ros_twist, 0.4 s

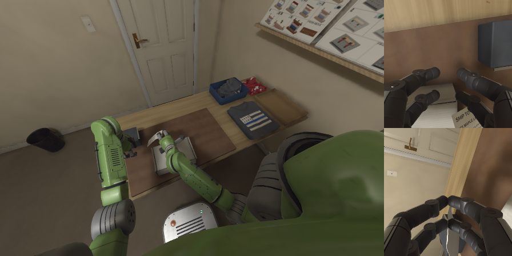R 544 -4 972, 92 11 -38, -33 -31 -89, 0, tips 19 -6 146, 18 7 146, -18 6 146, -18 -7 146. L 510 185 952, 14 -1 -99, 99 -7 14, 22, tips 19 19 146, 18 -19 147, -18 -19 147, -18 19 147. Base. Camera 102 -24 1593, 56 -19 -81, -33 -94 0

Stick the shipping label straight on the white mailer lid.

right_twist: {linear: {x: -0.194, y: -0.166, z: -0.014}, angular: {x: -0.01, y: 0.03, z: -0.14}}
right_gripper: {position: 0.000}
right_thumb: {thumb_x: 0.000, thumb_y: 0.000, thumb_z: 0.000}
right_index: {index_x: 0.000, index_y: 0.000, index_z: 0.000}
right_middle: {middle_x: 0.000, middle_y: 0.000, middle_z: 0.000}
right_ring: {ring_x: 0.000, ring_y: 0.000, ring_z: 0.000}
left_twist: {linear: {x: -0.044, y: -0.187, z: -0.036}, angular: {x: 0.00, y: 0.14, z: 0.04}}
left_gripper: {position: 0.022}
left_thumb: {thumb_x: 0.000, thumb_y: 0.000, thumb_z: 0.000}
left_index: {index_x: 0.000, index_y: 0.000, index_z: 0.000}
left_middle: {middle_x: 0.000, middle_y: 0.000, middle_z: 0.000}
left_ring: {ring_x: 0.000, ring_y: 0.000, ring_z: 0.000}
cmd_vel: {linear: {x: 0.000, y: 0.000}, angular: {z: 0.000}}
